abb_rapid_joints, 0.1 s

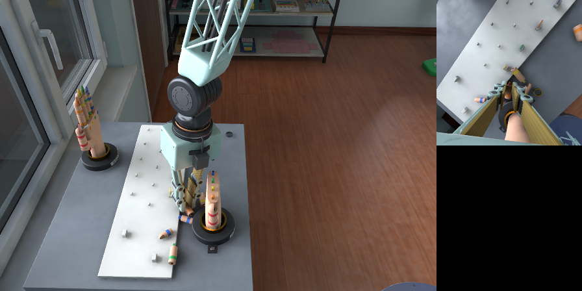R joints 14 65 97 19 12 26, 835 -178 814, 11 5 -99, -85 -52 -12, 16. Torso joints 329. Base. Camera 741 404 1544, 1 -74 -67, -100 -2 1
MoveAbsJ [14.1,65.4,97.4,19.1,12.5,25.7], vmax, fine, tool0;
g_MoveTo 16.2;
Set_torso [328.9];
Set_base [0.0,0.0,0.0];

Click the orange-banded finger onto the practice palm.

MoveAbsJ [13.7,62.8,99.6,16.0,11.5,26.0], vmax, fine, tool0;
g_MoveTo 0.3;
